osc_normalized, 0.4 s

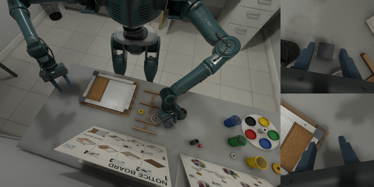R 417 -327 152, 34 24 -91, 57 -82 0, 46. L 531 254 43, 36 24 -90, 55 -84 -1, 50. Base. Camera 732 98 775, -45 -3 -89, -9 100 1

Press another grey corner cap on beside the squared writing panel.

[0.000, 0.000, 0.000, 0.000, 0.000, 0.000, 0.17, -0.001, 0.003, -0.077, 0.000, 0.000, 0.000, 0.16, 0.000, 0.000, 0.000]
